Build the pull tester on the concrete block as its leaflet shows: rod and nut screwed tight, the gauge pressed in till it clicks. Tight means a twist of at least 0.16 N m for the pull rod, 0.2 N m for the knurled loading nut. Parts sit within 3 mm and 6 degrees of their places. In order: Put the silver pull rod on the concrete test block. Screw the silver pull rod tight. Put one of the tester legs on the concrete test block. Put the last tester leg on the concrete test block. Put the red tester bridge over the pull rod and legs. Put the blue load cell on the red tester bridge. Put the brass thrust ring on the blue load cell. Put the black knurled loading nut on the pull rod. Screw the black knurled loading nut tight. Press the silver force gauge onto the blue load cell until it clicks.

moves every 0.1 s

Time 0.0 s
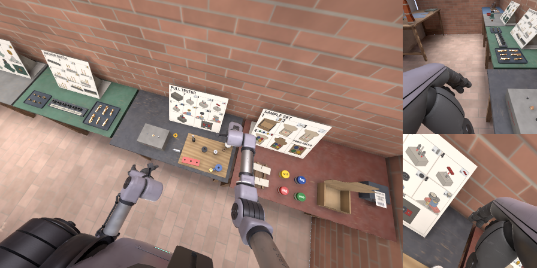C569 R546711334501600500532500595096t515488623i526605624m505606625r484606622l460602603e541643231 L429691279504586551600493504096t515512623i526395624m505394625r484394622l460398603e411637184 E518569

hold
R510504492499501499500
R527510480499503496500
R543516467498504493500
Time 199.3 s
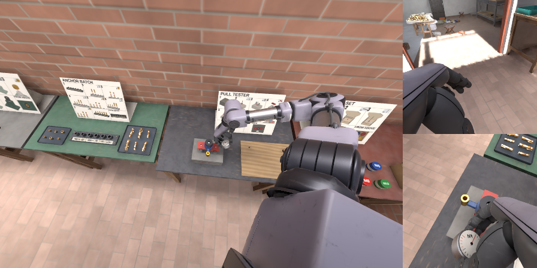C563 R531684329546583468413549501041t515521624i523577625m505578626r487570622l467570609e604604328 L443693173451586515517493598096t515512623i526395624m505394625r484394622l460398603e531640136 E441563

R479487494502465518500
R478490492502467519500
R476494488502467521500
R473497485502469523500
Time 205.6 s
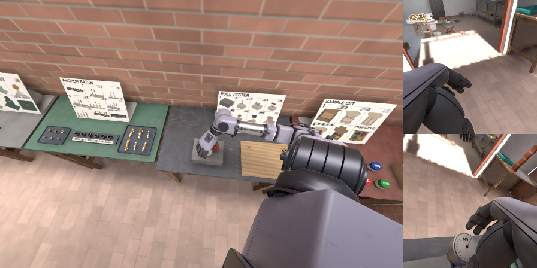C563 R508690320500600499433499426062t515509624i524586626m505587625r486585622l464585609e597628313 L443693173451586515517493598096t515512623i526395624m505394625r484394622l460398603e531640136 E441563

R504475499502478500500
R507478498504467500500t500498500i500501500m500501500r500502499l500502500
R510480496505461500500t500494500i500505500m500505500r500505499l499505499
R512483496504461500500t500491500i501508500m500509500r499508500l498507498
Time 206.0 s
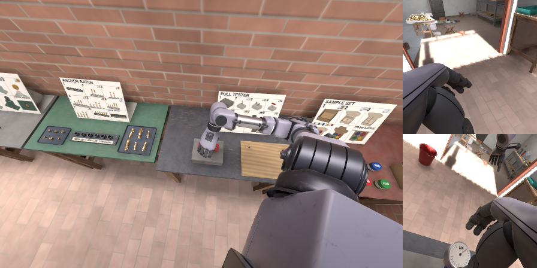C563 R511679320499600504469504405065t515507624i524587625m505587625r486588621l463588609e593627318 L443693173451586515517493598096t515512623i526395624m505394625r484394622l460398603e531640136 E441563

R513485496503465500500
R512487496503471501500
R510490497502481501500
R508493498500491500500i500501500
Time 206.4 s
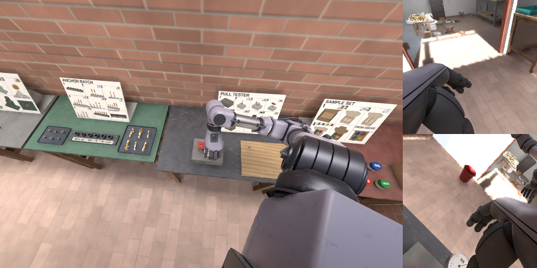C563 R516674318495600508510508401079t515499624i525593625m505594625r485594622l462593607e590629318 L443693173451586515517493598096t515512623i526395624m505394625r484394622l460398603e531640136 E441563

R505496499500497499500
hold
hold
hold
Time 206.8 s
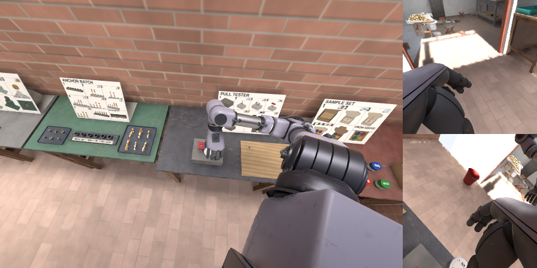C563 R517673318495600508513508401080t515499624i525594626m505594625r485594622l462593607e590628319 L443693173451586515517493598096t515512623i526395624m505394625r484394622l460398603e531640136 E441563

hold
hold
hold
hold
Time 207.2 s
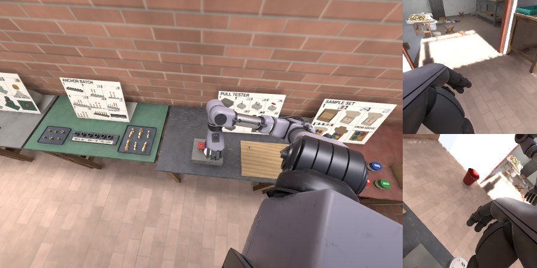C563 R517673318495600508512508401080t515499624i525594626m505594625r485594622l462593607e590628319 L443693173451586515517493598096t515512623i526395624m505394625r484394622l460398603e531640136 E441563

hold
hold
